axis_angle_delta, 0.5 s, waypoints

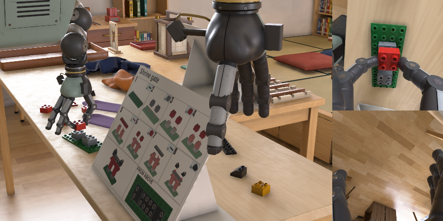R 202 -503 1115, 1 -1 -100, 82 58 0, 126, tips 0 -75 145, 23 74 147, 0 74 147, -23 74 147. L 272 330 837, -1 1 -100, 99 17 -1, 25, tips 0 23 144, 23 -86 142, 0 -20 145, -23 -80 145. Base. Camera -175 -981 1336, 47 82 -32, 87 -50 -1

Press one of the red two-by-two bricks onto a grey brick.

left position: -0.3 -0.2 -0.4; rotation: 0.03 -0.75 -0.67 0.3; gripper: 1.0; thumb: 0.0 -1.9 -0.7; index: 0.0 0.0 0.0; middle: 0.0 2.9 -1.3; ring: 0.0 0.0 0.0
base: 0.0 0.0 0.0
